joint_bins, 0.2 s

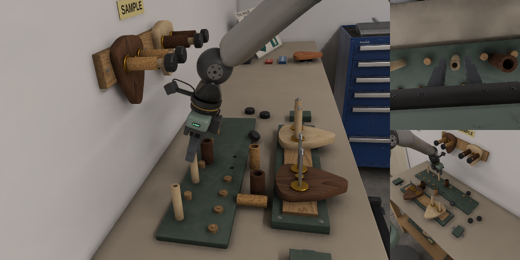R joints -13 34 -3 94 -3 34 13, 649 98 97, 31 0 -95, 0 -100 0, 31. Torso joints 533. Base. Camera 430 763 482, 27 -87 -42, -96 -26 -9

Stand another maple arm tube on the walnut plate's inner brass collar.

130 131 129 130 130 124 127 72 128 128 128 128
